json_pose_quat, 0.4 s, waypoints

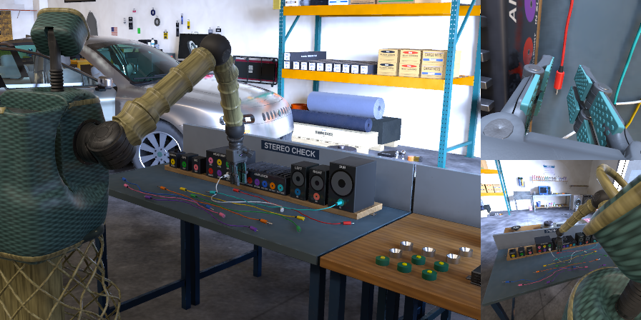R 812 -249 61, 9 -3 -100, -95 31 -9, 30. Camera -1292 -1556 711, 83 51 -22, 53 -85 1
{"arm": {"position": [0.812, -0.249, 0.061], "rotation": [0.026, -0.586, 0.809, -0.039], "gripper": 0.030}}

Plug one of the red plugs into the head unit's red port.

{"arm": {"position": [0.817, -0.256, 0.046], "rotation": [0.033, -0.630, 0.775, -0.042]}}
